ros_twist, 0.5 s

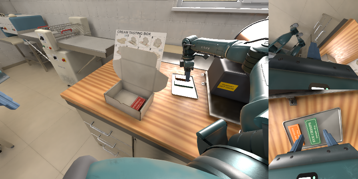R 458 -574 77, -17 -18 -97, -75 66 1, 66. L 469 245 183, -2 -19 -98, 86 -51 8, 0. Base. Head -25 41. Camera 106 -35 441, 68 -31 -66, -42 -91 0

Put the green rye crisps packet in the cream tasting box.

right_twist: {linear: {x: 0.008, y: -0.006, z: -0.056}, angular: {x: 0.00, y: 0.00, z: 0.01}}
right_gripper: {position: 0.063}
left_twist: {linear: {x: 0.000, y: 0.000, z: 0.000}, angular: {x: 0.00, y: 0.00, z: 0.00}}
left_gripper: {position: 0.000}
cmd_vel: {linear: {x: 0.000, y: 0.000}, angular: {z: 0.000}}
head: {pan: 0.00, tilt: 0.00}
